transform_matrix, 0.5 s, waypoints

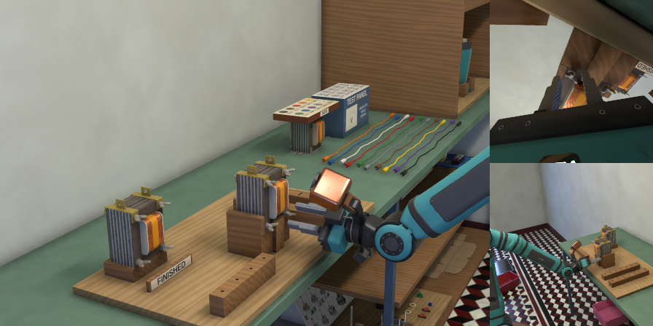R 727 107 87, 99 15 0, -12 79 -60, 34. Base. Camera -61 1214 653, 61 -73 -31, -77 -64 -3
matrix: 0.088 -0.116 0.989 0.727 -0.593 0.792 0.145 0.107 -0.801 -0.599 0.001 0.087; gripper: 0.034
base: 0.000 0.000 0.000

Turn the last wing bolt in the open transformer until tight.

matrix: 0.118 -0.085 0.989 0.727 -0.803 0.578 0.145 0.107 -0.584 -0.812 0.000 0.087; gripper: 0.000
